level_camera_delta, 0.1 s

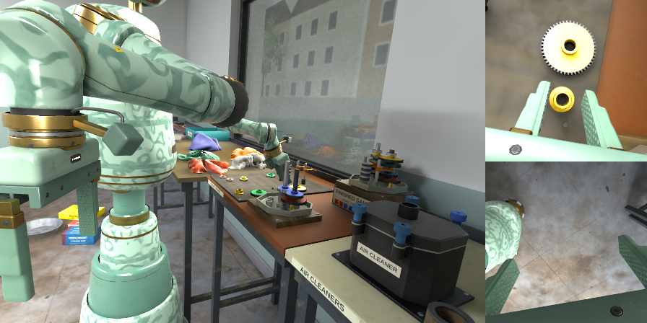R -193 172 270, 0 100 0, 4 0 -100, 110. L 187 286 1025, 45 87 21, 42 1 -91, 36. Base. Camera 338, 1 21 98, 100 -6 0

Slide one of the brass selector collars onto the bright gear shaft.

R500500500 L500509500500500500500 B500500500
